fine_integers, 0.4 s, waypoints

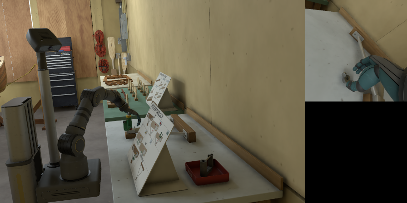R 388 432 45, 0 0 -100, 99 -15 0, 33, tips 13 16 104, 18 62 105, 4 62 105. Base. Camera 288 -1410 587, 12 97 -21, 99 -13 -6
38775,43206,4499,23793,20449,-14,3327,1252,1641,10424,1788,6238,10545,354,6218,10507,0,0,0

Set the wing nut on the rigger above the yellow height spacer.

38845,43253,1815,23795,20443,-22,2947,1252,1841,10424,1788,6038,10545,354,6118,10507,1,-2,0
